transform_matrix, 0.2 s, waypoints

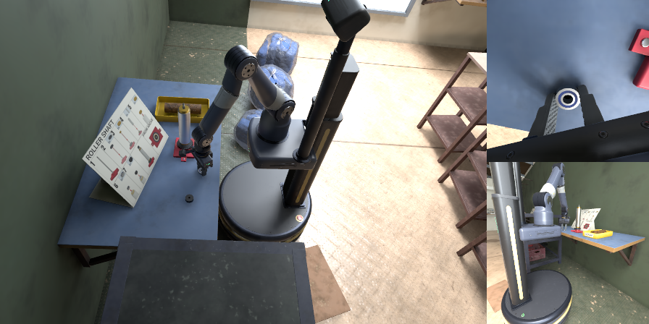R 396 185 734, -1 0 -100, 48 -88 0, 31. Base. Camera 402 1119 1938, -13 -63 -77, -99 7 11
matrix: 0.875 0.484 -0.006 0.396 0.484 -0.875 -0.002 0.185 -0.006 -0.001 -1.000 0.734; gripper: 0.031
base: 0.000 0.000 0.000

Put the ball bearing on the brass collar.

matrix: 0.875 0.484 -0.006 0.396 0.484 -0.875 -0.005 0.185 -0.008 0.002 -1.000 0.734; gripper: 0.001
